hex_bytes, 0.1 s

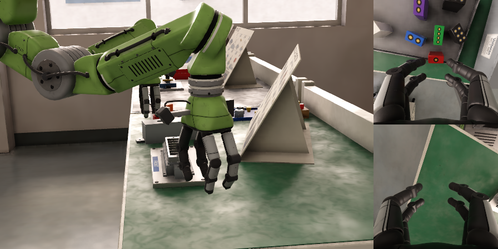R 28 303 817, 0 100 0, -50 -1 87, 52, tips 18 -34 147, 18 34 146, -18 34 147, -18 -33 146. L -130 352 1583, 0 100 0, 23 0 -97, 41, tips 18 29 146, 18 -28 147, -18 -28 147, -18 28 147. Base. Camera 412, -1 24 97, 100 3 0

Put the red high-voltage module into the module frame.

80080080080080080096D800800800800800800800800800800800800804800841800800800ABF800800800800800800800800800800800800800800800
